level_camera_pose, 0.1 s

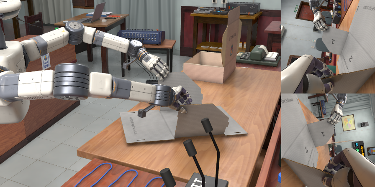R 161 531 1236, 65 70 28, -13 -27 96, 0, tips 15 39 124, 21 53 125, 4 54 124, -12 58 121, -27 52 109. L 105 532 1641, 70 70 -10, -13 27 95, 0, tips 16 -41 123, 25 -53 125, 4 -55 123, -13 -59 120, -28 -53 109. Camera 695, 0 35 94, 100 1 0
R540633559565570528487473596000t500500500i500500500m500500500r500500500l500500500 L526633660570570490487527595000t500500500i500500500m500500500r500500500l500500500

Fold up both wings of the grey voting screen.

R539634560569566530486472595000t500515494i499489496m500497499r500500499 L526633660574567494487524596000t502473487i494523488m501505498r500502500
